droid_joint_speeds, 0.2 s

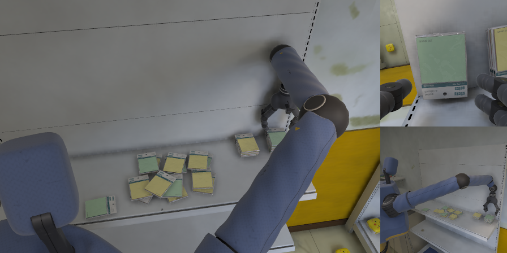R joints 112 22 -129 59 -75 33 18, 1001 -309 106, 0 0 -100, -28 96 0, 86, tips 0 -54 177, 15 53 178, -15 55 178. Torso joints 879. Base. Camera -138 -337 1082, 69 27 -67, 35 -94 -1

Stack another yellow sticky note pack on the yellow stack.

[0.11, 0.14, 0.21, 0.45, -0.06, -0.19, 0.41, 0.44, 0.000, 0.000, 0.000, 0.000, 0.000, 0.000, 0.000, 0.000, 0.000, 0.000, 0.000, 0.000, 0.00]
